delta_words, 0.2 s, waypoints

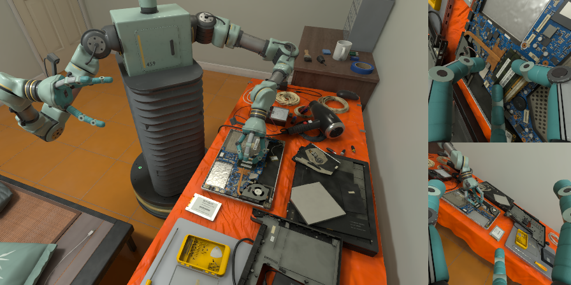R -319 354 581, 100 7 0, -1 4 -100, 142, tips 0 -82 147, 71 41 147, -71 41 147. L 124 637 613, -26 67 -69, -70 37 62, 41, tips 0 26 145, 26 -15 147, -23 -17 146. Camera 684, 0 68 74, 100 0 0

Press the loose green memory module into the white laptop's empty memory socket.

R near 1 L right 2 down 18 tipaway 1 open 4t500504503i500500500m495503501
